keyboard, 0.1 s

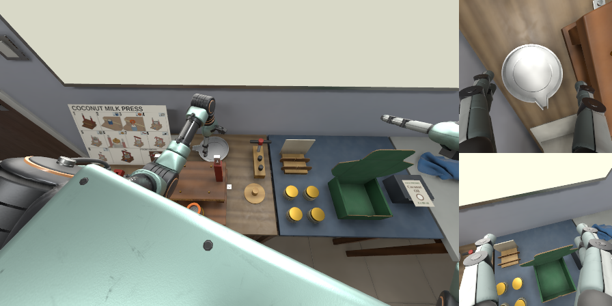R 495 356 307, 20 58 79, 97 0 -24, 126, tips 0 -75 146, 12 74 147, -12 74 147. L -77 694 485, 8 100 -2, -48 2 -88, 126, tips 0 75 146, 12 -74 147, -12 -74 147. Base. Camera 798, 0 85 52, 100 0 0

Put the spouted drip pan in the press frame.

L> a2 f14 w2 e1
